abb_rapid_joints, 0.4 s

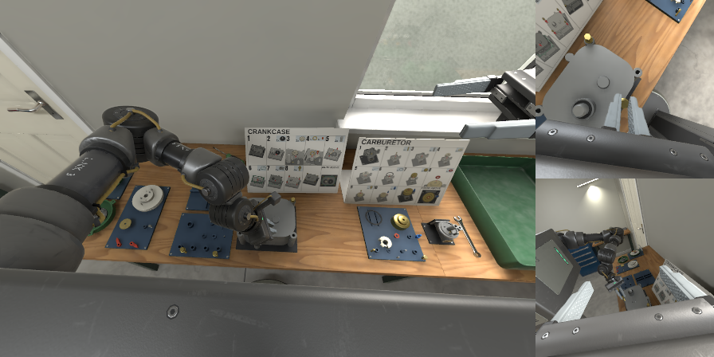R joints 37 71 -1 120 -57 48 -95, 412 -291 548, 10 97 -24, 99 -13 -8, 110. L joints 75 13 -105 132 -64 -42 -52, 329 3 168, 16 -42 -89, -93 -36 0, 12. Torso joints 874. Base. Head 3 56. Camera 122 3 750, 56 3 -83, 5 -100 0
T_ROB_R: MoveAbsJ [36.9,70.6,-0.8,119.7,-57.1,48.1,-95.4], vmax, fine, tool0;
T_ROB_R: g_MoveTo 110.0;
T_ROB_L: MoveAbsJ [74.6,13.0,-104.7,131.7,-63.8,-42.4,-51.9], vmax, fine, tool0;
T_ROB_L: g_MoveTo 12.2;
Set_torso [874.2];
Set_base [0.0,0.0,0.0];
Set_head [2.9,56.1];

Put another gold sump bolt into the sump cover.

T_ROB_R: MoveAbsJ [37.1,70.5,-0.8,119.8,-57.1,48.0,-95.3], vmax, fine, tool0;
T_ROB_L: MoveAbsJ [74.7,0.9,-104.6,121.6,-65.2,-41.6,-45.5], vmax, fine, tool0;
T_ROB_L: g_MoveTo 0.2;
Set_head [2.9,56.0];
